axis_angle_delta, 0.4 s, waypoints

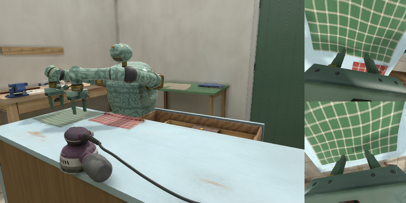R 540 -261 186, 0 0 -100, 99 -16 0, 58. L 572 -35 184, -1 -1 -100, -98 18 1, 56. Base. Camera 1395 839 486, -87 -43 -22, -44 90 -2

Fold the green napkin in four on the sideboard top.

right position: -0.1 -0.6 -3.9; rotation: 0.05 0.18 -0.98 0.8
left position: 0.4 0.2 -3.8; rotation: 0.17 0.11 -0.98 0.9
base: 0.0 0.0 0.0
